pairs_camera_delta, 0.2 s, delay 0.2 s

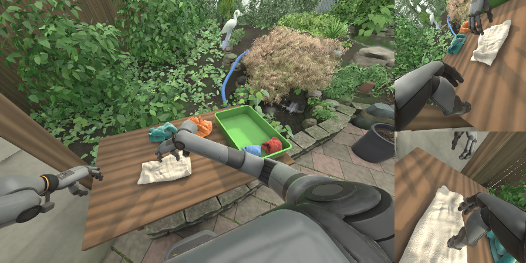R -145 141 685, 0 68 73, -100 -1 0, 71, tips 17 4 124, 28 92 125, 6 93 125, -17 93 121. L -443 224 553, 0 68 73, -35 69 -63, 50, tips 17 -13 123, 27 -80 125, 6 -80 125, -16 -80 121. Base. Camera 681, 0 -68 -73

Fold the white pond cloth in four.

R: position x=+26 y=-13 z=+14 rotation rx=-0.1 ry=+10.9 rz=+11.8 grip=-4 thumb thumb_x=+0 thumb_y=+1 thumb_z=-1 index index_x=+0 index_y=-3 index_z=+0 middle middle_x=+0 middle_y=-2 middle_z=+0 ring ring_x=+0 ring_y=-4 ring_z=+0 | L: position x=+0 y=+0 z=+0 grip=+1 thumb thumb_x=+0 thumb_y=+0 thumb_z=+0 index index_x=+0 index_y=+0 index_z=+0 middle middle_x=+0 middle_y=+0 middle_z=-1 ring ring_x=+0 ring_y=+0 ring_z=+0 | base forward=+0 left=+0 turn_left=+0.0
